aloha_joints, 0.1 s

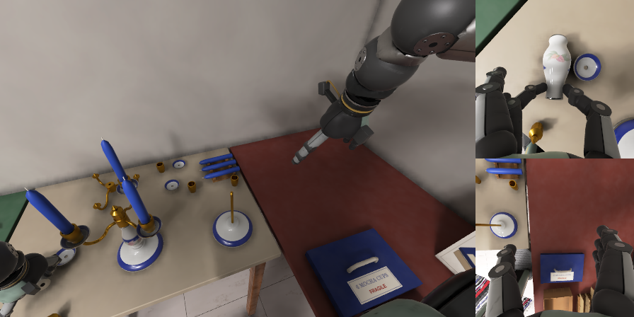R joints 168 62 -139 133 -83 19 -125, 433 -358 311, 33 -10 -94, 6 -99 13, 126, tips 0 -75 145, 23 74 147, 0 74 147, -23 74 147. L joints 110 61 -127 124 -72 -26 -80, 478 379 49, 31 26 -92, 64 -77 0, 23, tips 0 22 145, 23 -82 144, 0 -19 146, -23 -83 143. Torso joints 685. Base. Camera 133 -28 620, 71 -26 -66, -34 -94 0
[1.919, 1.065, -2.225, 2.168, -1.263, -0.462, -1.395, 0.18, 0.000, 0.022, 0.145, 0.023, -0.082, 0.144, 0.000, -0.019, 0.146, -0.023, -0.083, 0.143, 2.939, 1.081, -2.423, 2.318, -1.457, 0.330, -2.189, 1.00, 0.000, -0.075, 0.145, 0.023, 0.074, 0.147, 0.000, 0.074, 0.147, -0.023, 0.074, 0.147, 0.685, 0.000, 0.000, 0.000]

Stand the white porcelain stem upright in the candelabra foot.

[1.961, 1.078, -2.202, 2.173, -1.306, -0.419, -1.401, 0.06, 0.000, 0.010, 0.140, 0.023, -0.080, 0.144, 0.000, -0.002, 0.139, -0.023, -0.079, 0.145, 2.939, 1.081, -2.423, 2.319, -1.457, 0.330, -2.189, 1.00, 0.000, -0.075, 0.145, 0.023, 0.074, 0.147, 0.000, 0.074, 0.147, -0.023, 0.074, 0.147, 0.685, 0.000, 0.000, 0.000]
